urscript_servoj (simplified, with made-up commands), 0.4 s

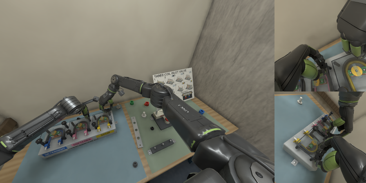R joints 82 9 -87 43 118 -72 -73, 578 -3 963, 0 -1 -100, -16 99 -1, 16, tips 15 30 124, 24 61 125, 6 60 125, -10 43 56, -22 41 51. L joints 70 32 -75 94 39 -82 70, 580 134 964, 0 0 -100, -99 -17 0, 15, tips 15 -29 124, 25 -60 126, 6 -58 125, -10 -43 56, -22 -41 51. Torso joints 472. Base. Camera 105 -32 1454, 73 -30 -61, -37 -93 0
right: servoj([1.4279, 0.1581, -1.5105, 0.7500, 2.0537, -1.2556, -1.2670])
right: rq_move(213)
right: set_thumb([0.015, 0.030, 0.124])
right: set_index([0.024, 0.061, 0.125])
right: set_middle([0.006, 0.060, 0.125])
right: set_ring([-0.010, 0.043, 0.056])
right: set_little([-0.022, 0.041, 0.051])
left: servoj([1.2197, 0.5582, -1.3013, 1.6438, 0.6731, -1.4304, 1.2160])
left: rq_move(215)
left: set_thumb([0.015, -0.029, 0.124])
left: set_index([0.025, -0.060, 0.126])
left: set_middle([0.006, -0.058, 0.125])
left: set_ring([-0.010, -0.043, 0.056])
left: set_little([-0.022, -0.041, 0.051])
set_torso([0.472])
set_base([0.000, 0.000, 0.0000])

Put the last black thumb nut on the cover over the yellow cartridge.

right: servoj([1.5019, 0.3405, -1.7036, 1.1658, 1.8928, -0.8208, -0.5451])
right: rq_move(255)
right: set_thumb([0.018, 0.059, 0.113])
right: set_index([0.022, 0.047, 0.120])
right: set_middle([0.005, 0.047, 0.118])
right: set_little([-0.022, 0.041, 0.050])
left: servoj([1.2400, 0.6674, -1.3270, 1.6090, 0.9373, -1.0749, 0.6480])
left: rq_move(253)
left: set_thumb([0.017, -0.043, 0.120])
left: set_index([0.021, -0.048, 0.121])
left: set_middle([0.007, -0.059, 0.124])
left: set_ring([-0.010, -0.044, 0.056])
left: set_little([-0.021, -0.042, 0.051])
set_base([0.000, 0.000, 0.0001])
